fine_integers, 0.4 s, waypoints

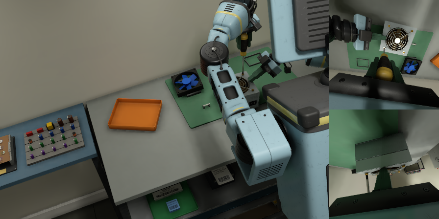R 553 21 113, 3 80 -60, -100 3 0, 0. L 604 38 265, 0 -1 -100, 5 100 -1, 31. Base. Camera -572 575 1235, 69 -10 -71, -26 -96 -13
55261,2094,11269,-16325,16824,8197,0,60378,3802,26506,-754,-31391,174,3080,0,0,0

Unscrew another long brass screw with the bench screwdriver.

55225,2050,10477,-16422,16973,8154,32,60650,3423,26209,11499,-29169,100,0,-10,9,3
